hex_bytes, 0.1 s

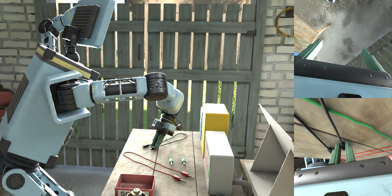R 44 572 1458, -42 84 -34, 63 0 -77, 13. L -288 156 1906, 0 100 0, -40 0 92, 110. Base. Camera 588, 0 23 97, 100 -1 0

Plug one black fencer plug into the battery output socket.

7EA7FF7D8800800800FF8800800800800800800000800800800
